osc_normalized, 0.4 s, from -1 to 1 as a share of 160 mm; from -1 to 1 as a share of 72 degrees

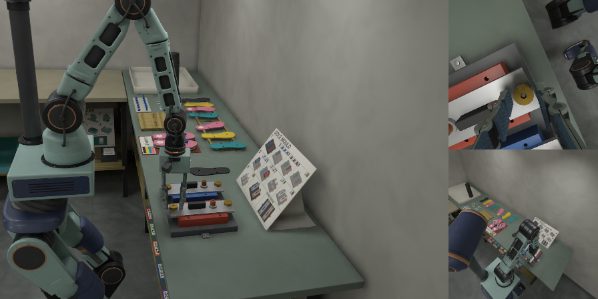R 341 -38 822, 1 0 -100, -98 18 -1, 35. Base. Camera 137 -1208 1559, 27 87 -41, 96 -26 8

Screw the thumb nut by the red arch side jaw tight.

[0.003, 0.000, -0.001, 0.000, 0.000, -0.323, 0.65, 0.000, 0.000, 0.000]
